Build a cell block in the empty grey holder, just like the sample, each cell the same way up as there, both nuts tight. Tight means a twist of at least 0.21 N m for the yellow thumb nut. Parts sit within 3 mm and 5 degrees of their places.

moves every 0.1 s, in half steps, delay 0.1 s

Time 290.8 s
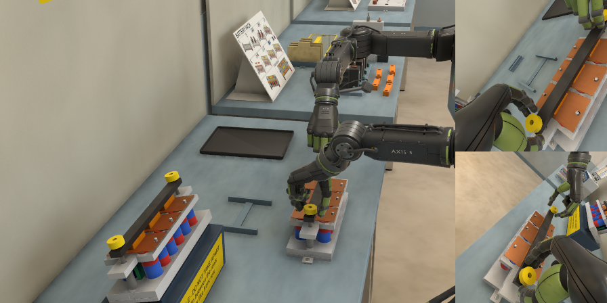C524 R560672628500600500477500403037t515521624i523572625m506572625r490540566l479539559e592622721 L541672563500600500573500432036t515479624i524427625m507428625r490460565l479461560e626618515

R503500503500422500500 L501498504500422500500
R503498501500426500500t500507500i500493500m500493500 L501498502500424500500t500493500i500507500m500507500
R503498501500434500500t500503500i500498500m500498500 L500496500501434502500t500497500i500502500m500501500
R503498501500452500500t501514497i500493499m500493498r500501498l500500499 L501496502501452502500t501486497i499507498m500506498r500499498l500500498e482490508
R503498501500494500500t500499500i500495500m500495500r500501500l500500501 L503496501500494500500t500496500i500505500m500499500r500499500l500501500
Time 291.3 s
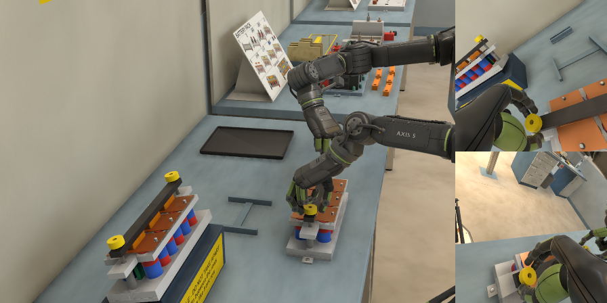C524 R560672628500600500545500411031t515524624i524569625m506569625r490540566l479539559e590630707 L541672563500600501600500494030t515476624i524431625m507431625r490460566l479461560e625617515

R503498501501536502500i500496500 L503496501498534501500i500504500
R504498501501562502500i500499501m500500501r500500501e506492557 L503496501500560500500t501494499i500502500m500502500r500501500l501500500
R503498503501572502500t502513497i499497499m500497498r500500499l501500499 L504498501499572498500t501481494i499507498m499509497r500500497l501499498
R501496502498576501500t503526492i499491497m500492496r500500497l501500497e511476559 L503498501500576500500t503471488i498513495m499515494
R501498502498578501500t503532488i498486494m499486493 L501496502501578502500t502473489i498514495r500500497l501500497
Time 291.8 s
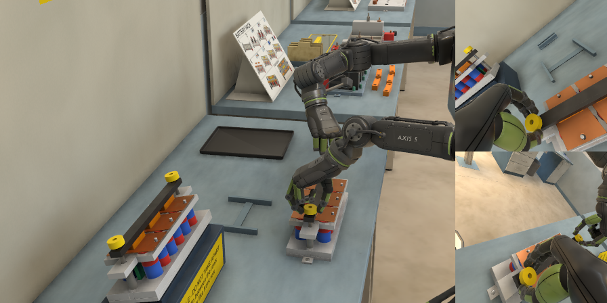C524 R560672628499600501522501402026t515525624i523565626m506566625r490541566l479539560e591628714 L541672563500600500596500470023t516470624i524433625m506431625r490460565l479461559e627617514

R503498501498578501500t503530489i498487495r500500497l501500497e507454534 L501496502501578502500t502472489i498516495m500516495r500500497l500500498e491500503
R503498501500576500500t503530489i498486495m499484493r500500497l501500497 L501496502501578502500t501472489m500515495l500500498
R503496501500576500500m500485494e499484504 L501496502500576500500r500500497l500500498
R503498501500578500500r500500497l500500498 L501496502500576500500r500500497l501499498
R503498501498582501500t505529489r500500497l500500498 L501496504501582502500
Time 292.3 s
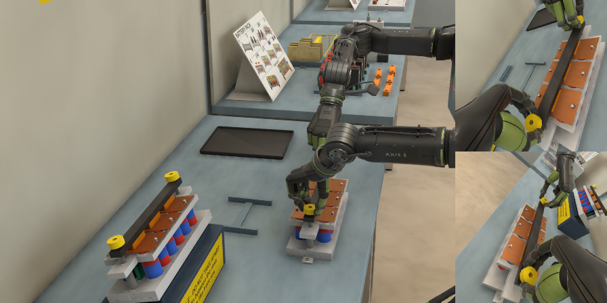C524 R560672628499600501453500412021t514528624i524563624m506565625r490540561l480539555e592619722 L541672563500600500553500415021t517470624i524435625m506433625r490460561l479460555e621617517

R503498501500588500500t505528490i498487496m499485494l500500498 L503496503501590502500i498514496r500499497l500499498
R503498501500596500500 L503496503500596500500
R503498501500602500500t505526491i498488496m499486494r499501498l500501498 L503496503499602498500t500473489i498513496m499513495l500500498
R503498503500606500500t506525491i497489496e486498408 L504496505500606500500e413492575
R503498503502608499500t506524492m499487495 L504496505498608501500t500474490i497512496m500512495r500499499l500499499
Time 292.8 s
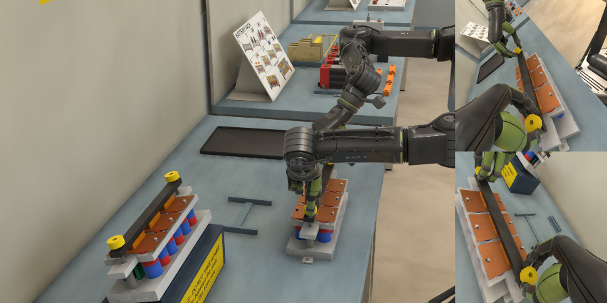C524 R560672627500600499403500475021t513528624i524563625m506565625r490540558l479540553e590619712 L540672562499600501472500404021t517470624i525435625m506433625r490459557l479459552e603619528

R505498503502598499500t503514496i499494498m500492497 L504496505498598501500t500485495i498506498m500507497
R505498503502578499500t499502500i501499500m500499500r501500501l500499501 L504496505497578499500t500498500i500501500m501500500r500500501l500500501e456498557
R507498502502552499500t499498500i501501500m500502500 L504496505497552499500t500501500i501498500m500498500r500501501
R507498502502526499500t499496500i500504500m500504500 Lt499503500i501496500m500495500
Rt501493500i500507500m500506500r500499502l501500502 L505498503498506501500t498506500i500493500m500493500r500501502l500500501
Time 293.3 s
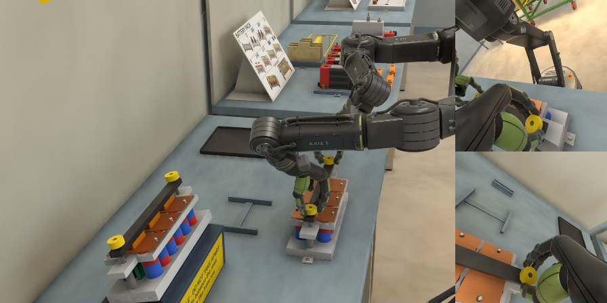C524 R559672627499600499414500550024t513527624i525564625m506567625r491541558l478540552e589620692 L540672563499600501413500451024t518473624i525434625m506433625r490459557l478459552e589617543

Rt501494500i499508500m500507500r499499504l501499502 Lt497506499m500496500r500501504l500500502
Rt502497500m500503500l500500505 Lt497505499i499496500l501503503
R501498502500488500500i499502500r500499503l500500504 L503498501497490499500t498502500i499499500r500501503l501503504
R501498502500466500500r500500502l500500502 L503498501497468499500t499500500r500500502l501502503
R501496502500440500500r500500502l500500502e496484552 L503498501500440500500r500500502e527498468
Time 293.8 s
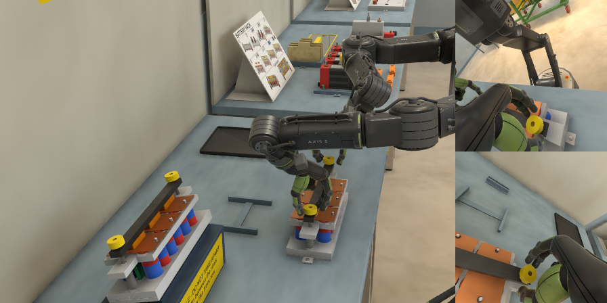C524 R560672627500600500414500551038t515521624i524573625m506573625r490540562l479539557e589621692 L540672563500600500413500451037t515480624i524428625m506428625r491460562l479462556e589617543

R503496503500412500500r500500502 L504496501501410502500t500499500r500500502l500500501
R503496503500394500500r500500502 L504496501500392500500r500500502l500500501
R503498503497388499500r500500502l501500501e512500595 L504496501500386500500
R503498503497392499500 L503496501501390502500r499500502l500499501
R501498504498400501500r500501501 L503496501501400502500r499499501
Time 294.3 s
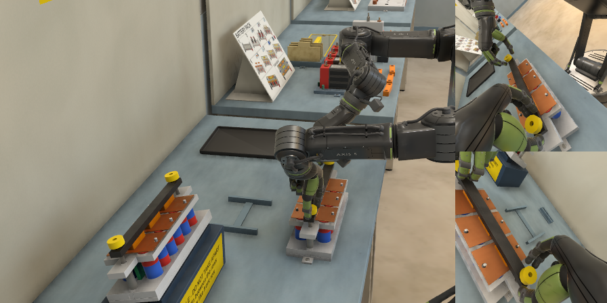C524 R560672627500600501402500482037t515521624i523573625m506573625r490540564l478539559e590618712 L540673563500600500466500406036t515479624i524428625m506428625r491461564l479462558e603617528

R501498502498408501500 L503496501503410501500r500499501l500499501
R501496502497416499500e508492525 L503496501503416501500e539504477
R501498502497422499500 L503498501501420502500l500500501
R501496502498426501500 L504496501501424502500
R502496499497426499500 L505494503501426502500
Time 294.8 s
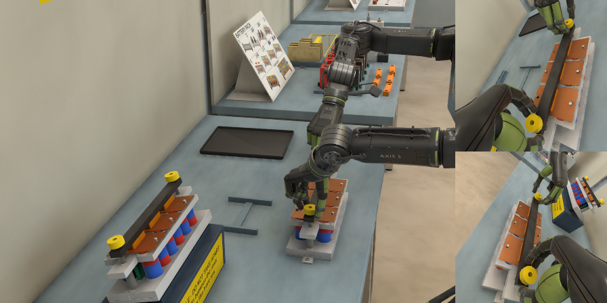C524 R560672628499600501457500410037t515521624i523573625m506573625r490540566l479539559e593619723 L540673563500600500557500418036t515479624i524428625m506428625r490460566l479461559e622618517

R502498499499424498500e493554466 L503498503500424500500
R501500502500422500500 L501498504500424500500
R503500501498422501500 L501496502500424500500
R503498501498422501500 L503498501500422500500
R503498501501422502500t500504500i500496500m500495500 L503496501500422500500t500496500i500504500m500504500
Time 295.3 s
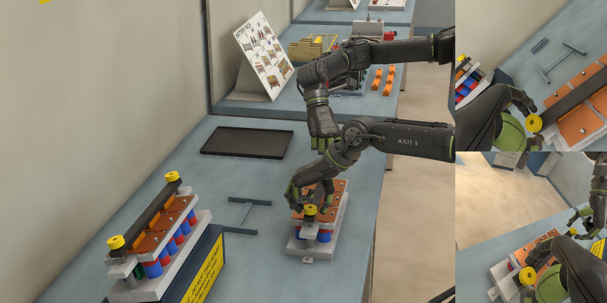C524 R560672628500600500518500402037t515521624i523573625m506573625r490540566l479539559e591629714 L541672563500600501594500466036t515479624i524428625m506428625r490460566l478461560e627618514

R503498501501430502500t500511500i500489500m500489500e491484423 L501496502500428500500t500489500i500511500m500511500e465486516
R503496501500444500500e496474436 L501496502500442500500t500492500i500508500m500507500
R501496504500484500500t500501500i500501500m500500499 L501496504498484501500t501495499i499502499m500501499l500500499
R503498501501528502500t500510497i499500499m500499498r500500498l500500499 L503498503498528501500t502486496i498505498m500504497r500500497l501499498
R504498501501558502500t501522493i499494497m500493496r500500497l500500497 L504498501500558500500t504474490i498510496m500510495l501500497
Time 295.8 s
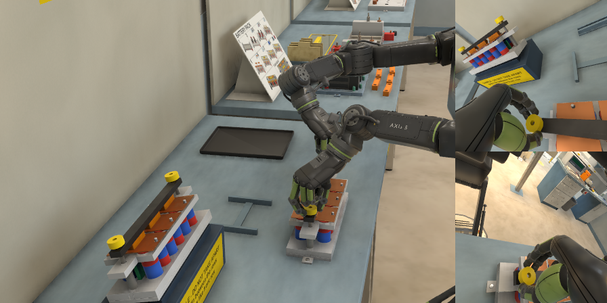C524 R560672628500600499569499428025t516525625i524565626m506565626r490540566l479539559e589627699 L540672563499600501597500523024t514473624i524434626m506434625r490460566l478461559e621616517

R505498503500572500500t503529489i498488496m499489495 L503496501500572500500t503473490i499513496m500512495l501499497
R504498501500578500500r500500497 L503496501500578500500t503472490i499516495m500515495r500500497
R504496499500578500500t505530489i498486496m499486495r500500497l501501498 L503496501501578502500t502473490i498516495l500500498
R504496499498578501500t505529489l501501498 L503496503501576502500r499500497l500500498
R504496499498578501500r500500497l501501498 L503496503500576500500t503472489r499500497l500500498
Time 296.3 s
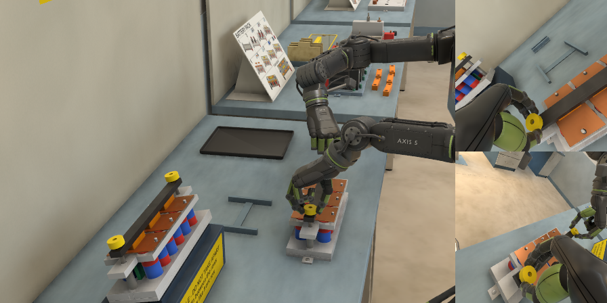C524 R559672628500600501513501401021t514528623i523565624m505564624r490540562l479539556e591627717 L541672563500600500592500461021t515470624i524434625m506434625r491460561l479460556e627618514

R504496501499578503500m500488495l500500498 L503496503500578500500e470494512
R504498501501576502500r500501497l500500498e502472512 L503496503501578502500t503473489r500499497l500499498
R506498500500580500500t505528489i499488496l500500498e499512496 L503496503501582502500e475498513
R504498501498588501500 L505496503500588500500
R504498499498594501500t505526490m500488495r499501498l500501499 L503498503499596498500t503474490i498514496m499514494r500499499l500499498
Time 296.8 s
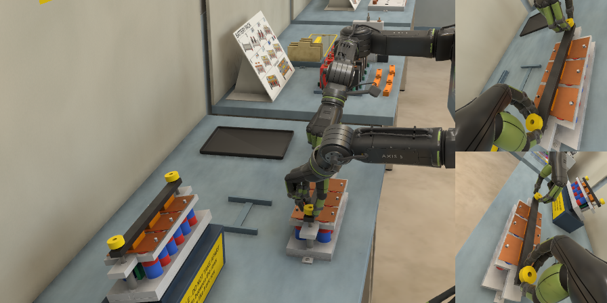C524 R560672628500600501444500417021t514528624i523565625m505564624r491541558l479540553e592621723 L540672563499600500544501410021t515470624i524434625m506434625r490459558l478459552e620617518

R504498499501602502500 L504498505500602500500
R504498499503606501500t505526491r499501499l500501499 L506496504500606500500
R504498499501608502500t505525491m500489495r500502499l500501499 L505496503500608500500i498513496m500512495r500499499e414492577
R504498499501600502500t503516495i499493498m500493497r500501500 L505496503497600499500t502484495i499507498m500507497
R504496499501580502500t501503500i500499500m500499500r500499500l500500501 L506496504497578499500t500497500i500501500m500501500r500501500
